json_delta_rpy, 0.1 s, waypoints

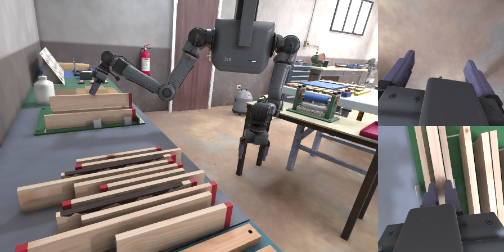R 181 -802 185, 25 -40 -88, -85 -53 0, 17. L 460 53 26, 0 0 -100, 0 -100 0, 94. Base. Camera 1372 -202 489, -93 -4 -35, -7 99 7

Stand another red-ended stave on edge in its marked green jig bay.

{"right": {"position": {"x": 0.4, "y": 0.8, "z": -11.0}, "rotation": {"roll": -0.1, "pitch": 0.2, "yaw": 0.0}, "grip": 0.00}, "left": {"position": {"x": 0.5, "y": -0.5, "z": 0.8}}, "base": {"forward": -0.2, "left": -0.1, "turn_left": 0.0}}
